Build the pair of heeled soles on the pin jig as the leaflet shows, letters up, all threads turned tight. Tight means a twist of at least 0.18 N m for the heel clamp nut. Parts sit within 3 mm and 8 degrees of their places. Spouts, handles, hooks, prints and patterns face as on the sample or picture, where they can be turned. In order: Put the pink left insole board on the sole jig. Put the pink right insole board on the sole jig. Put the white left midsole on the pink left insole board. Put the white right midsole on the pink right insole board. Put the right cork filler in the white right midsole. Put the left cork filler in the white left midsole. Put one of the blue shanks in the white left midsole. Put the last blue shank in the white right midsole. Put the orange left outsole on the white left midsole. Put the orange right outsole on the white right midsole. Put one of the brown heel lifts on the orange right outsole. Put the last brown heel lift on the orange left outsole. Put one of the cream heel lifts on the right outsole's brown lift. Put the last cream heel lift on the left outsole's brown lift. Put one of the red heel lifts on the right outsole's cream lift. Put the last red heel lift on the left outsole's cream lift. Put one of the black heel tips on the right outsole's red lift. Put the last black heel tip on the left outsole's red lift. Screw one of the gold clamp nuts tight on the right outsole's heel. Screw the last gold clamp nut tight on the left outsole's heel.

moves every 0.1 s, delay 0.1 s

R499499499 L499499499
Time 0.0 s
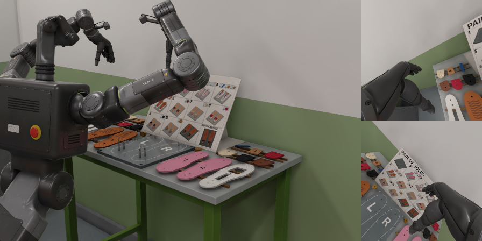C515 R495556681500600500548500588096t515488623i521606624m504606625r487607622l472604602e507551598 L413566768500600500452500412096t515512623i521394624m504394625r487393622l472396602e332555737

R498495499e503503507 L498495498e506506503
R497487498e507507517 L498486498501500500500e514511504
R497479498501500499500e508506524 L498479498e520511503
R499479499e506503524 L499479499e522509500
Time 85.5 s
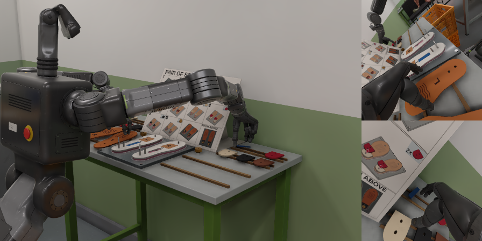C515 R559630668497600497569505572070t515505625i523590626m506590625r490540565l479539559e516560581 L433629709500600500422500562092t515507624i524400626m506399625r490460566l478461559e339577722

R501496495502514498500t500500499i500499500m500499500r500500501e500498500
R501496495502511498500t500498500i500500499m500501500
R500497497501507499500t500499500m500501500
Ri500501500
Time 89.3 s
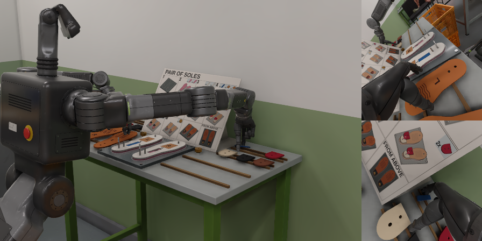C515 R557635672496599485524516596094t515492624i524601625m506601625r490540566l479539559e514572591 L433629709500600500422500562092t515507624i524400626m506399625r490460566l478461559e339576722

R501493497501508499500t500503500i500499500m500499500
R501496495502511499500t500505501i500495500m500498500r500500499l500500499
R502496494503513500500t500502500i500496500m500496500r499500500l501500500
R502496494503515499500t500503500i500496500m500495500r499500500
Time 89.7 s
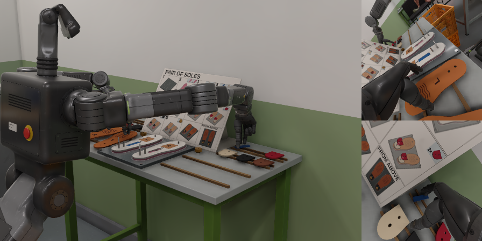C515 R558633672496599487534514593084t515498625i523598626m506597625r490540566l478539559e515570587 L433629709500600500422500562092t515507624i524400626m506399625r490460566l478461559e339576722

R502496494503516499500t500501499i500496500m500495500r500500501l500500501
R501496494503517498500t500502500e501486490
R502496493503518498500t500502500i500497500e500484492
R502495493503519498500t500502500i501500500m500498500
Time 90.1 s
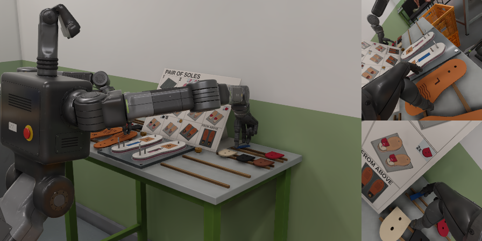C515 R559632670495600492552510585077t515501625i523593626m506592625r490540566l478539560e516566583 L433629709500600500422500562092t515507624i524400626m506399625r490460566l478461559e339577722

R502495493503519498500t500507500i500498500m500496500r500500498l501500498
R501495494502518498500t500499500i500501500m501500500r500500499l501500500
R501496494502517497500t500503500i500498500m500499500l500500499
R501496495502516497500t500497500i500499500m500502500r500500501l500500501
